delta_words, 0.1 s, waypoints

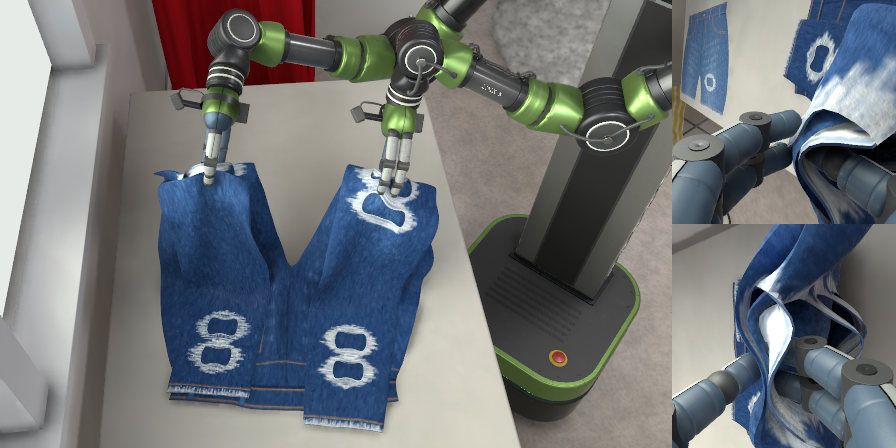R -194 923 810, -19 85 -49, -4 49 87, 2, tips 0 -21 143, 12 -2 145, -12 -2 143. L 111 927 790, -14 61 -78, -13 77 62, 0, tips 0 17 142, 12 2 145, -12 -1 145. Camera 1197, 2 79 61, 100 -2 0

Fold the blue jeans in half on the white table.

R right 5 down 61 away 61 tipaway 0 close 2t500526488i500479487m500484490 L right 1 down 61 away 60 tipaway 12 cw 2 tipright 1t500476487i500520487m500521487
